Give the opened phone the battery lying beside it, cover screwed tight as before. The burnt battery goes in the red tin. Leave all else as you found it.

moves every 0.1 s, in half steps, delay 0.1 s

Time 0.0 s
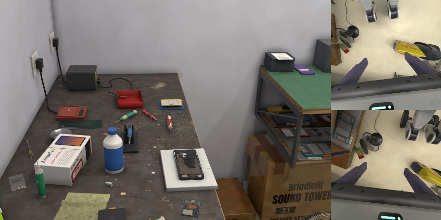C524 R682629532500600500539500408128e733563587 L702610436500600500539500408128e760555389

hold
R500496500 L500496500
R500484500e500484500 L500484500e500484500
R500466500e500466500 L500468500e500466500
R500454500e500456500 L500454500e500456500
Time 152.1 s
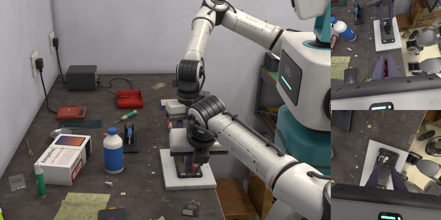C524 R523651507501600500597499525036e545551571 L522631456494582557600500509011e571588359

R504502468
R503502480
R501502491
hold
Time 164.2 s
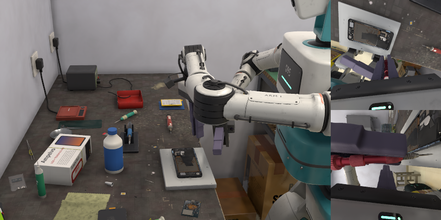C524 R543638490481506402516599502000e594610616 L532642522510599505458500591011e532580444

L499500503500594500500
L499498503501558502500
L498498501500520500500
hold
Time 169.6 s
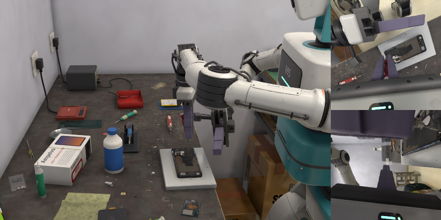C524 R543638490481506402516599502000e594610616 L526643523507600498479500402011e533574450

hold
L500500500
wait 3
L500502500
hold
L500502500
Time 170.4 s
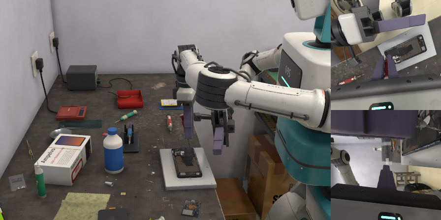C524 R543638490481506402516599502000e594610616 L525643523507600498479500402011e533574450

hold
L502500499
hold
hold
L500500500
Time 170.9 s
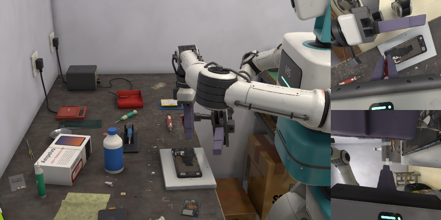C524 R543638490481506402516599502000e594610616 L526644523506600498479500402011e533574450

hold
hold
hold
hold
L500498500
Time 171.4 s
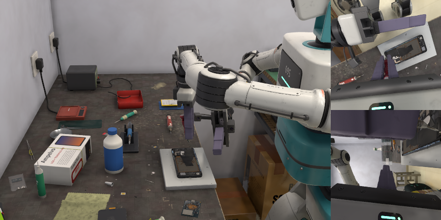C524 R543638490481506402516599502000e594610616 L526644523507600498479500402011e533574450

hold
hold
hold
hold
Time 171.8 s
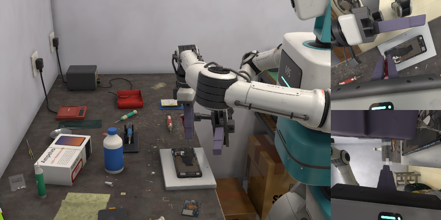C524 R543638490481506402516599502000e594610616 L526643523507600498479500402011e533574450

hold
hold
hold
hold
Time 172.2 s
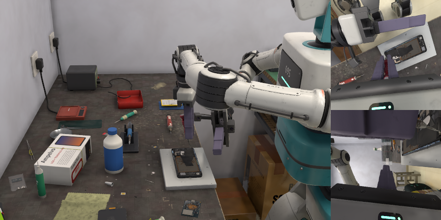C524 R543638490481506402516599502000e594610616 L526643523507600498479500402011e533574450

L502498499
hold
L500498500
L500498500e501492502
